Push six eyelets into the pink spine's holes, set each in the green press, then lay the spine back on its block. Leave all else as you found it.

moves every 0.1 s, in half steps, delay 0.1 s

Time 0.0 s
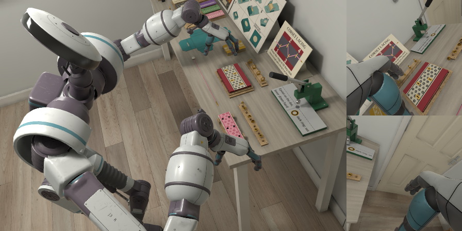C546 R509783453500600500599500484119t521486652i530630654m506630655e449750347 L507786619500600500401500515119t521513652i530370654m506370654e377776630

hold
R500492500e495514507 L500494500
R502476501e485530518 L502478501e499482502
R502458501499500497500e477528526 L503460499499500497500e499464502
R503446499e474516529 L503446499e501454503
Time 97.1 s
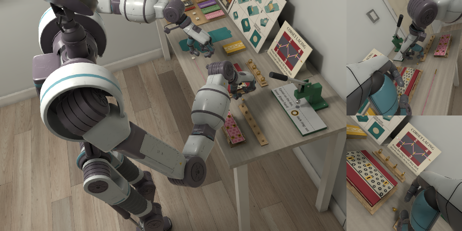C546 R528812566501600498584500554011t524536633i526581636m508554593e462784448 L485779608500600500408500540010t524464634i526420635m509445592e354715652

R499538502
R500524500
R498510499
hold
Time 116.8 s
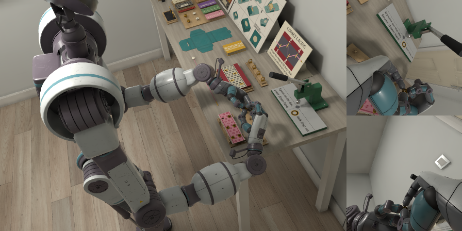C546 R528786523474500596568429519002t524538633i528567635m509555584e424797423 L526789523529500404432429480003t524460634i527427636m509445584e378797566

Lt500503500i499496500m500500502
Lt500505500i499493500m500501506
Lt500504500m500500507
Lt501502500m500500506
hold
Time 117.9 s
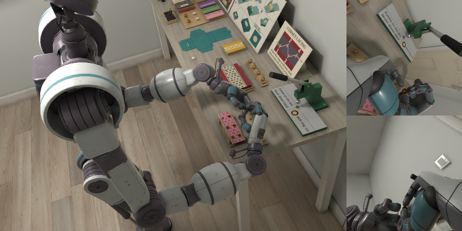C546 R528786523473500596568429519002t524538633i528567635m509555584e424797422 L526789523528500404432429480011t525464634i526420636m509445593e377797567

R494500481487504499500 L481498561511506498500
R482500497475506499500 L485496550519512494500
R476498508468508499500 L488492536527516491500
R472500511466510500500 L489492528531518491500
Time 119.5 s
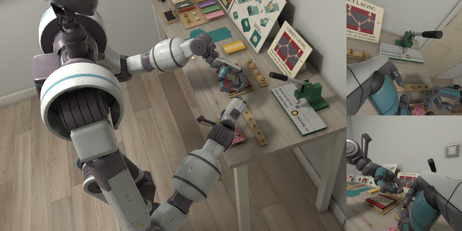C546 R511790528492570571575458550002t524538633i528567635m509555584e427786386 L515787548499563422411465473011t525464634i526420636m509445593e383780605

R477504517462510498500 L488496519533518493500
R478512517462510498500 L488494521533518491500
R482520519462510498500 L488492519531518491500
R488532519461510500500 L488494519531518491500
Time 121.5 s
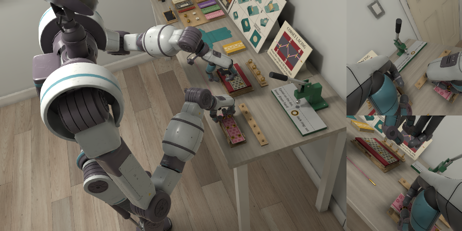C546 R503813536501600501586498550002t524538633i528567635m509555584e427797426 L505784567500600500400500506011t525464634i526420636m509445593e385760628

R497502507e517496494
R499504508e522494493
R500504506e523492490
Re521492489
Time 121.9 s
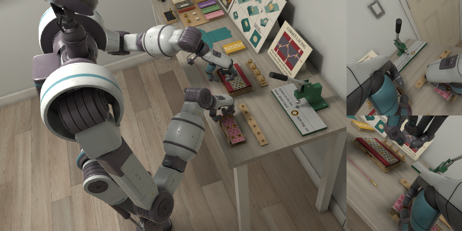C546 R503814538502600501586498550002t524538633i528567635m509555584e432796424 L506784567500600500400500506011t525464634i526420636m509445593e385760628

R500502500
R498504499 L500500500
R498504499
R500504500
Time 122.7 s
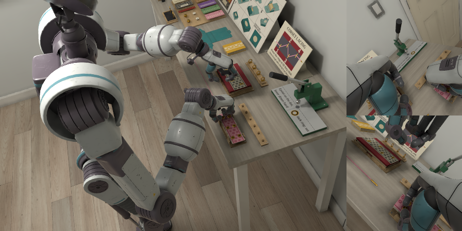C546 R503814538501600501586498550002t524538633i528567635m509555584e433795423 L506784567500600500400500506011t525464634i526420636m509445593e385760628

hold
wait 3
R503500499
R503502499
R502502501
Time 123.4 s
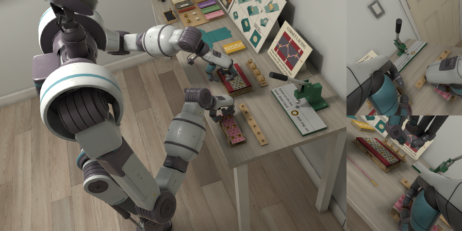C546 R503814538501600501586498550002t524538633i528567635m509555584e433795423 L506784567500600500400500506011t525464634i526420636m509445593e385760628

R499502502
hold
R499504502
R499502502
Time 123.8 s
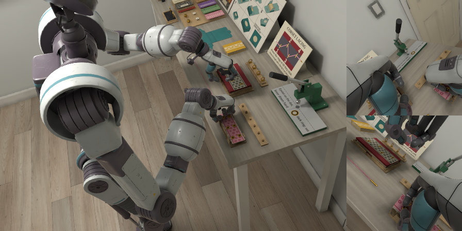C546 R503814538501600501586498550002t524538633i528567635m509555584e433795423 L506784567500600500400500506011t525464634i526420636m509445593e385760628

R497502501
hold
R498502499
R496502499
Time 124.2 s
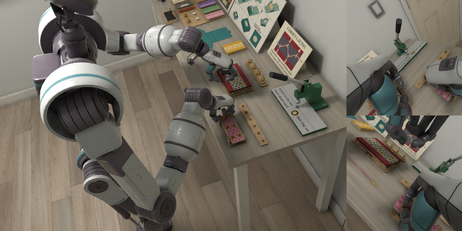C546 R503815538501600501586498550002t524538633i528567635m509555584e433795423 L506784567500600500400500506011t525464634i526420636m509445593e385760628

hold
R499500497
hold
R501502496
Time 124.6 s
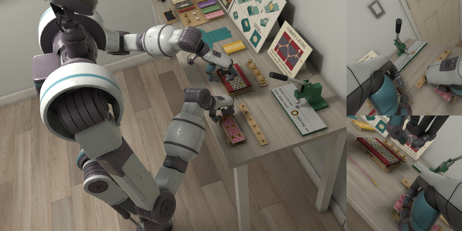C546 R503815538501600501586498550002t524538633i528567635m509555584e432795423 L506784567500600500400500506011t525464634i526420636m509445593e385760628

hold
R503502499
hold
R504500500
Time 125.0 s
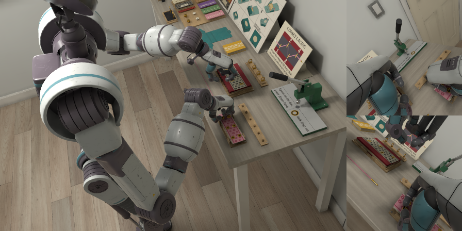C546 R503815537501600501586498550002t524538633i528567635m509555584e432795423 L505784567500600500400500506011t525464634i526420636m509445593e385760628

hold
R504502501
R501502503
R499502502
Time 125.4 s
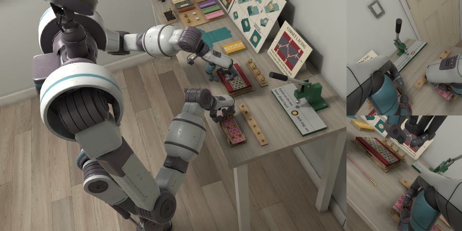C546 R504815537501600501586498550002t524538633i528567635m509555584e433795423 L506784567500600500400500506011t525464634i526420636m509445593e385760628

R497502501
hold
hold
hold
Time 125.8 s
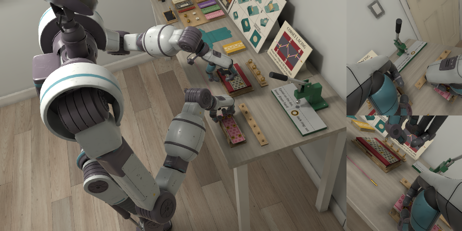C546 R503815538501600501586498550002t524538633i528567635m509555584e433795423 L506784567500600500400500506011t525464634i526420636m509445593e385760628

R500498500506500502500
R501496498511500506500
R501496496514500508500
R501498496514500508500
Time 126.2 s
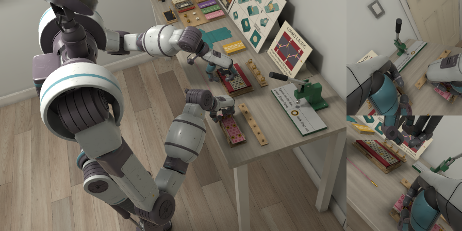C546 R503814538498600508586498550002t524538633i528567635m509555584e431795421 L506784567500600500400500506011t525464634i526420636m509445593e385760628

R501500498511500506500
hold
hold
hold
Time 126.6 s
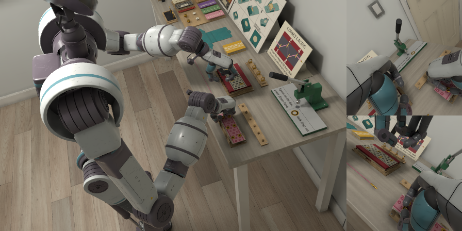C546 R503814538495599512587498550002t524538633i528567635m509555584e431795420 L506784567500600500400500506011t525464634i526420636m509445593e385760628

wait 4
R498502499
R498504499
R500504500
hold
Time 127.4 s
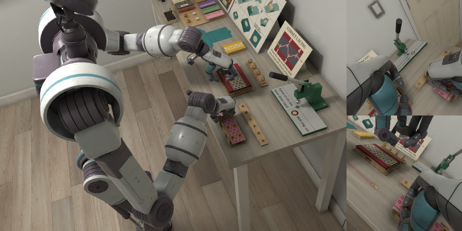C546 R503814537495599512587498550002t524538633i528567635m509555584e430795420 L506784567500600500400500506011t525464634i526420636m509445593e385760628

R500502500
R500504500
R500504500
R500504500t502503499
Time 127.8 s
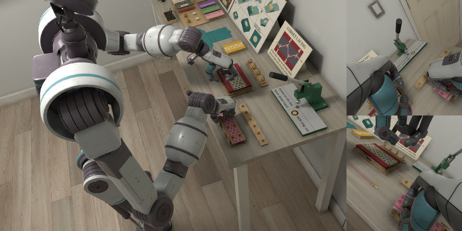C546 R503815537495599512587498550002t524538633i528567635m509555584e430795420 L506784567500600500400500506011t525464634i526420636m509445593e385760628

hold
R500504500
R500504500
R500500500
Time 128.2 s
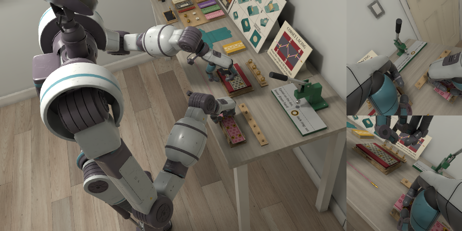C546 R503815537495599512587498550002t525538633i528567635m509555584e430795419 L506784567500600500400500506011t525464634i526420636m509445593e385760628

hold
hold
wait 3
Rt500503499
Rt500501500i500499500
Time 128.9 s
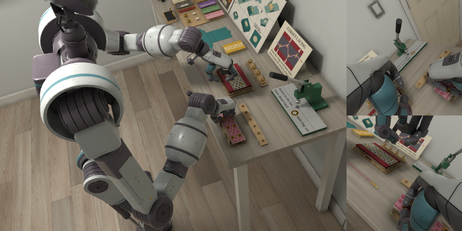C546 R503815537495599512587498550002t525538633i528567635m509555584e430795419 L506784567500600500400500506011t525464634i526420636m509445593e385760628

Rt500499500i500501500
hold
Rt500499500
Rt500498500i500502500
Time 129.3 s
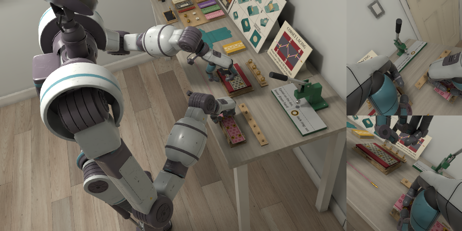C546 R503815537495599512587498550003t525537633i528568635m509555584e430795419 L506784567500600500400500506011t525464634i526420636m509445593e385760628

Rt500497500i499504500m500500501
Rt500499500i499505500m500500503
Rt500502500i499505500m500500505
R500498500t500503500m500501504
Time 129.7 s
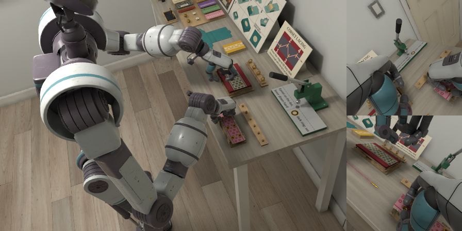C546 R503815537495599512587498550007t525536633i527572635m509555586e430795419 L506784567500600500400500506011t525464634i526420636m509445593e385760628

R500496500t500503500i500502500m500500503
R500494500t500503500m500500502
R500492500t499501500i500499500m500499504
Ri500496500
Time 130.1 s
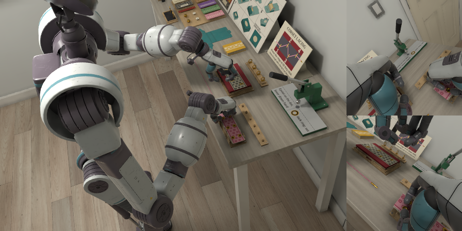C546 R503815537495599512587498550006t525538633i527575635m509555590e430795420 L506784567500600500400500506011t525464634i526420636m509445593e385760628

R503496497
Rt500501500i500496500
R502500494i500496500
R501506496i500496500
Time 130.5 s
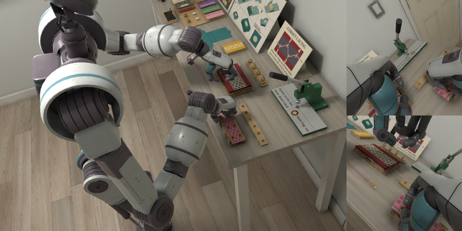C546 R503814537495599512587498550003t524539633i527570635m509554593e430795419 L506784567500600500400500506011t525464634i526420636m509445593e385760628

R501508498i500495500
R500512500t500504499i500499499m500500499
R500514500t501507498i501497498m500500497
R500516500t501508498i501496498m500499496
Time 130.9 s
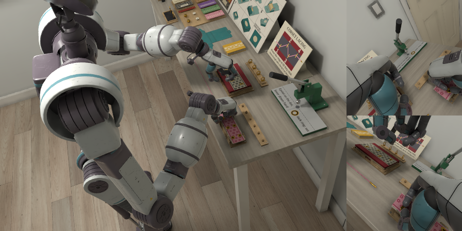C546 R503815536495599512587498550000t523540632i528566634m509554592e430795419 L505784567500600500400500506011t525464634i526420636m509445593e385760628

R500518500m500500496
R502520501m500500496
Rm500500496
R502518501m500500496
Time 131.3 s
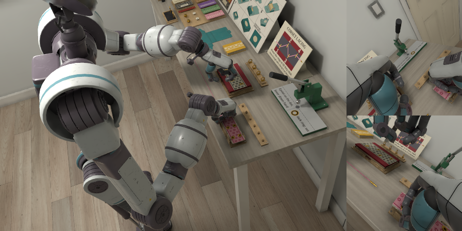C546 R503816536496599513587497550000t523545631i529563632m509554587e430795418 L505784566500600500400500506011t525464634i526420636m509445593e385760628

Rm500500496
hold
Rm500500496
R501516503
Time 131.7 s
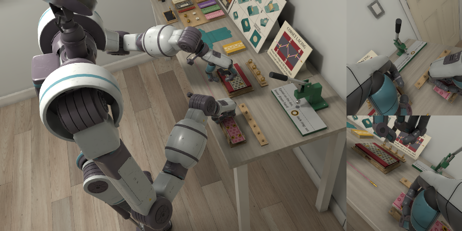C546 R503816536496599513587497550000t523545630i529563632m509554583e429795418 L505784566500600500400500506011t525464634i526420636m509445593e385760628

R501506503
R502492501m500501499
R512482490498498499500t501501501i499503501m500501502
R524476475500494500500t500496502i498509502m500500507
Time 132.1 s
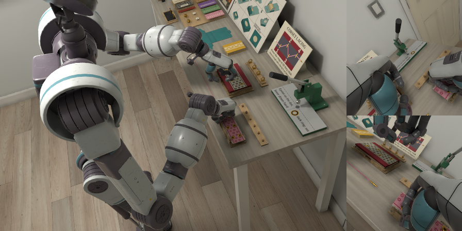C546 R504815536495599512586498550000t524546631i529563633m509554580e431795418 L506784567500600500400500506011t525464634i526420636m509445593e385761628

R539484455499490502500t500492502i498514502m500500511
R547496443499488504500i498512501m500498507
R542504452500490504500m500500506
R527508469500492504500
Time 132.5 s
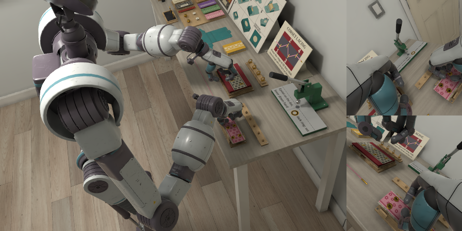C546 R511812528494599511583499556005t524540633i526576635m509554590e436792412 L505784567500600500400500506011t525464634i526420636m509445593e385760628

R511506487
R504500495
hold
hold
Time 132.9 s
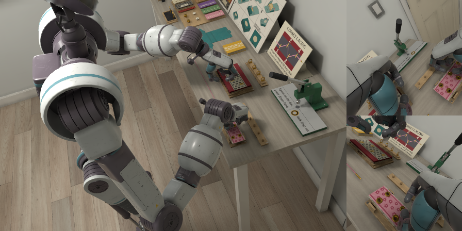C546 R514813524492599511581500558008t524538633i526578635m509554593e439790407 L506784567500600500400500506011t525464634i526420636m509445593e385760628

R500502500
R500506500
R501512503
R499514502
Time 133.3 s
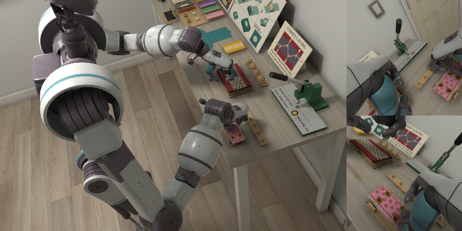C546 R514813524492599511581500558008t524538633i526578635m509554593e439790407 L506784567500600500400500506011t525464634i526420636m509445593e385760628

R500512500
R501508498
R500506500
R500506500
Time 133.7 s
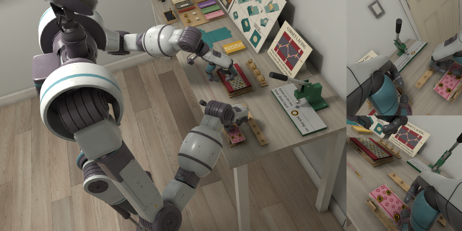C546 R514815524492599511581500558008t524538633i526579635m509554593e438790407 L506784567500600500400500506011t525464634i526420636m509445593e385760628

Rt500502500i500499500
R500504500t500505500i500495500
R500502500
Ri500496501
Rt500499500i500501500
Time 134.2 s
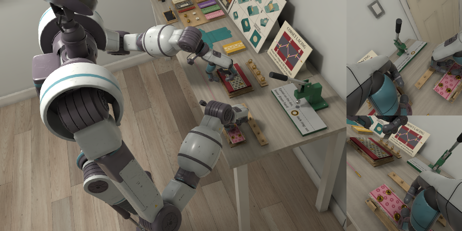C546 R514815524492599511581500558002t524541633i527574635m509554593e438791407 L505784567500600500400500506011t525464634i526420636m509445593e385760628

Rt500501499i500499499m500500498
Rt501503498i501497498m500499496
hold
Rt501505499i501496499m500500496
Rm500500496
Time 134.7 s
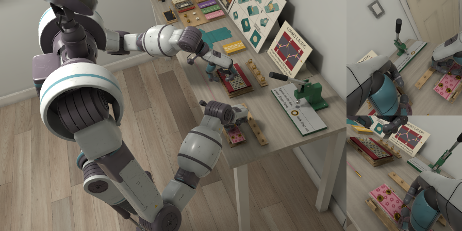C546 R514816524492599511581500558001t524541632i527573634m509553589e438791407 L506784567500600500400500506011t525464634i526420636m509445593e385760628

Rt500505499m500500496
Rt500506498i500496498m500500496
Rm500500496
R502500501m500500496 L504498500t499499500i500502500
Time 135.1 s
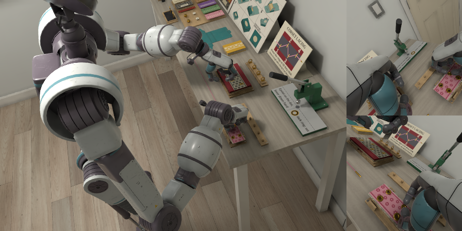C546 R514815524492599511581500558001t524542633i527572635m509554584e438791407 L505784567500600500400500506011t525464634i526420636m509445593e385760628

R502488501t501506498m500501497 L524486498500496500500t500495500i501506500
R506476500500502500500 L548468497500490500500
R528478500 L570452495500484500500i501506500
R554490499t501504499i501497499m500501498 L584444493500480500500t500498500i501506500
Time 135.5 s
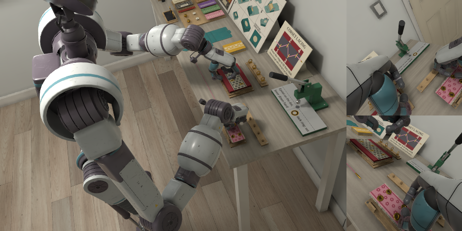C546 R515813524492599511582500558001t524542633i527573635m509554580e439790408 L510781566500600499400500503005t524461634i527424636m509445593e391762626

R579500500t500502499i500498499m500501500 L591440492502480501500t499498500i500506500
R596504500t500503499m500500502 L593438493502480501500t499497500i500506500
R603506499 L593436493502480501500t500496500i501505500
R603504499i500497499 L591438492501480498500t500495499
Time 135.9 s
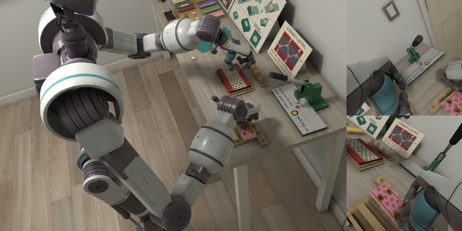C546 R532812524491599511582501558001t524542633i527573635m509555581e452787413 L531767565499600499401499486000t524457634i527432636m509445593e419761615

R603504499t501504498 L586442483501482498500t500495499
R603506499t501505498i501496498m500501498 L581450473503484499500t500495500
R603506499i501495498 L570462452503488499500t500496500
R603504499 L561476431501492498500t500501500e576480447
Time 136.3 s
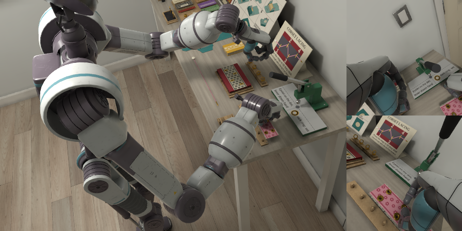C546 R554813524491599511582501558001t524542633i527573635m509555580e465781419 L549755560500600499403499474000t524452634i528434636m509445593e440757605

R604504501t501506497m500500499 L549488416t501499498i500503498m500500498
R602504507i501494497 L539494414m500500496
R599504514 L526506433t501496498i501504497
R597504522 L516516459t500498500i500502499m500500496
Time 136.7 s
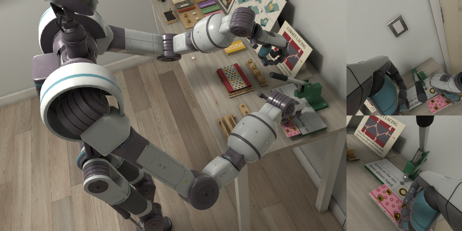C546 R576814525491599511582501558001t524542633i527572635m509556579e478774428 L559753543500600499404499472000t524452633i528435635m509445590e451755593

R588502523499500497500 L506514483m500500496
R572502523
R554502516
R537502510
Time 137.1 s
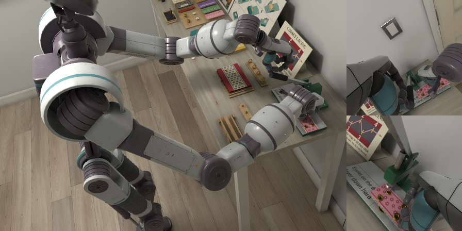C546 R594814530491599511581501558001t524542633i527572635m509556579e488765439 L560755540500600500404500472000t524452633i528435635m509445585e452755592

R519502505 Lt500499499i500501499
hold
Rt500506498i501495498
Rt500504499i500497499
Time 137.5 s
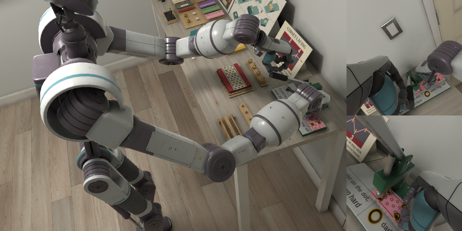C546 R597814531492599511582500558001t524542633i527572635m509556579e489764441 L560755540500600500404500472000t524452633i528435635m509445585e452755592

Rt500503499m500500502
Rm500499503
Rm500499503
R499500504500498500500m500499503
